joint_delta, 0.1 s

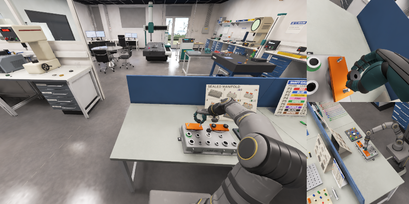R joints 52 23 32 90 26 55 -76, 514 -111 142, 0 0 -100, 77 64 0, 21, tips 14 20 104, 20 53 105, 6 55 105. Torso joints 510. Base. Camera 27 162 639, 81 4 -59, 5 -100 0

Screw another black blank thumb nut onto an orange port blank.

R510542489469489507474485t501515496i499493498m500493498 B500500500
